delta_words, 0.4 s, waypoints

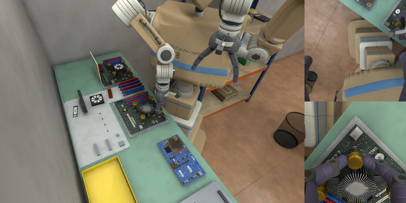R 61 656 597, 0 100 0, -37 0 -93, 19, tips 0 -18 145, 0 18 145. L 233 367 518, 0 100 0, -89 0 45, 126, tips 0 75 146, 0 -74 147. Base. Camera 719, 2 71 71, 100 -3 0

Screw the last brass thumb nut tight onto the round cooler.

R right 0 cw 30 close 18t500541472i500446454 L right 0 B500500500
